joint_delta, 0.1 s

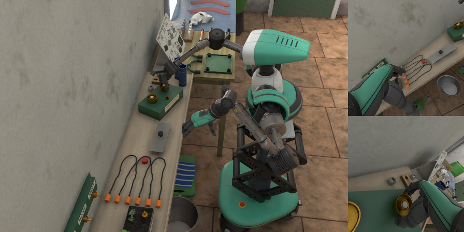R joints 113 29 -110 82 69 -95 114, 616 -200 91, -1 -2 -100, 47 -88 1, 61, tips 16 3 124, 24 79 126, 7 80 125, -10 43 56, -22 42 51. L joints 111 102 -53 117 100 -97 17, 351 429 335, 0 0 -100, -100 1 0, 96, tips 15 12 123, 21 -106 124, 4 -106 125, -13 -107 122, -28 -104 102. Torso joints 198. Base. Camera 289 1436 1316, 12 -74 -66, -99 -15 -2

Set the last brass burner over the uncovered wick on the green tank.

R512601504616435648296512t499498500i500509500m500509500r500498505l500498505 L500500500500499500500500 B500500500
